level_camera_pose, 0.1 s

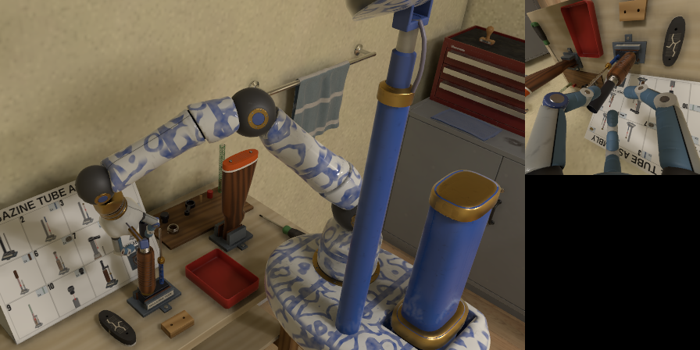R -230 848 1025, 16 86 48, -96 25 -12, 40, tips 0 -28 146, 24 14 145, -24 14 145. Base. Camera 1095, 4 54 84, 100 -7 0
R442712506516586548404525488040t500500500i500500500m500500500 B500500500

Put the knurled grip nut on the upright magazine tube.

R444702514513590541404522484045t500498501i503501501m498501501
